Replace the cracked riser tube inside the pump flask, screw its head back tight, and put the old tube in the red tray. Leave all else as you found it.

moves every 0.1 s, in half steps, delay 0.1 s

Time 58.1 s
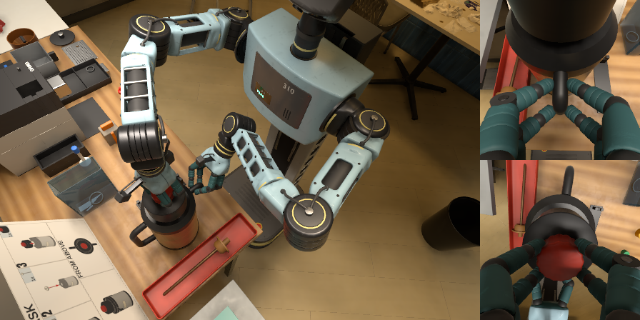C560 R467663322501600500436500577032t519476630i519524630m481525630r481475630e458615397 L487693339453577457433501574012t519514630i519486630m481487629r481513630e547636296

R501500501499626501500i507460477m506459476r506541475
R501500501500628500500i507460477m506459476r506541475
R501500501500628500500i507460477m506459476r506541475
R501500501500628500500i507460477m506459476r506541475
R501500501500626500500i507460477m506459476r506541475
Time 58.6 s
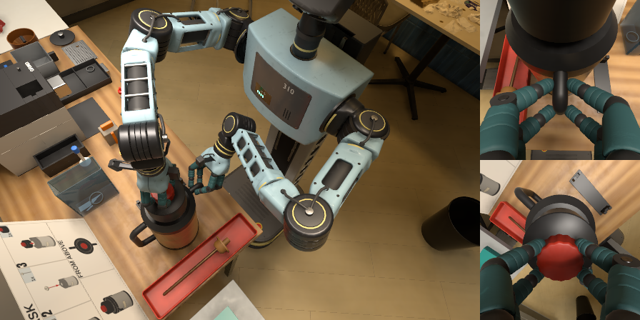C560 R467663322500600500519500598032t519476630i519524630m481525630r481476630e459612398 L487693339453577457433501574012t519514630i519486630m481487629r481513630e547636296

R501500501500626500500i507460477m506459476r506541475
R501500501500626500500i507460477m506459476r506541475e510484498
R501500501500628500500i507460477m506459476r506541475
R501500501500628500500i507460477m506459476r506541475
R501500501500628500500i507460477m506459476r506541475
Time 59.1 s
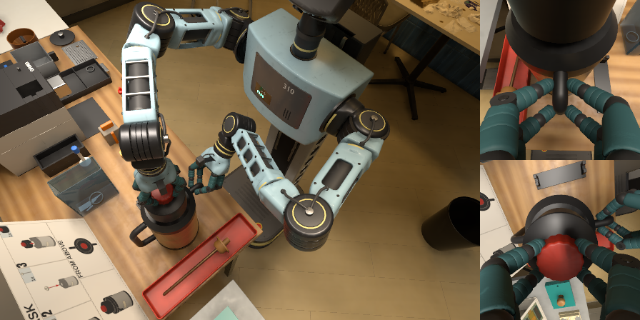C560 R467664322500600500595500530032t519476630i519524630m481525630r481476630e461608398 L487693339453577457433501574012t519514630i519486630m481487629r481513630e547636296

R501500501500628500500i507460477m506459476r506541475
R501500501500628500500i507460477m506459476r506541475
R500500503500626500500i507460477m506459476r506541475
R500502503500620500500t499519494i502468485m502467484r502533484
R500502503500582500500t500507499i502488497m502488497r502512497
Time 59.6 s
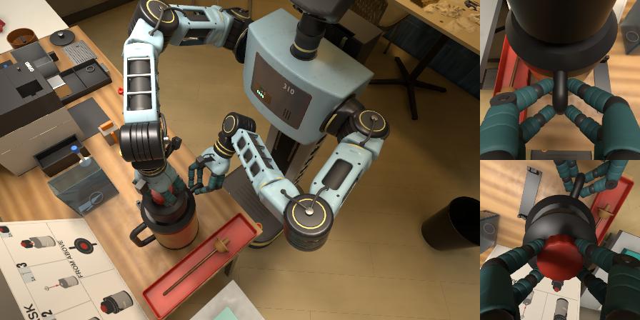C560 R468664322500600500578500437032t519476630i519524630m481525630r481476630e463605398 L487693339453577457433501574012t519514630i519486630m481487629r481513630e547636296

Rt500499500i500501500m500501500r500499500
Rt500497500i500503500m500503500r500497500
R500500503500492500500t499495500i500504500m500504500r500495500
R501500501500452500500t499493500i500507500m500506500r500493500
R501500501500408500500t500494500i500507500m500507500
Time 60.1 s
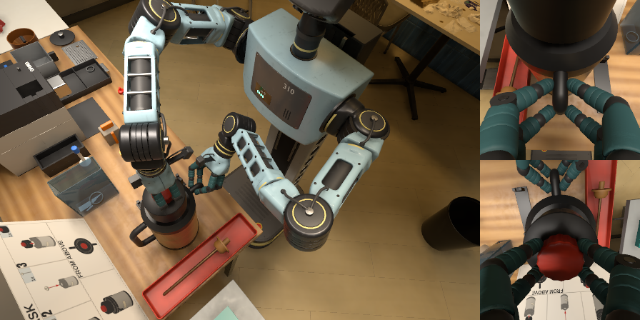C560 R467664322500600500559500420039t519473631i519528631m481529630r481472630e463605398 L487693339453577457433501574012t519514630i519486630m481487629r481513630e547636296

R501500501500378500500i500505500m500503500
R501500501500368500500i500501500r500499500e493514499
R503498503500368500500m500499501r500500501
R503498503500366500500
R503498503500366500500
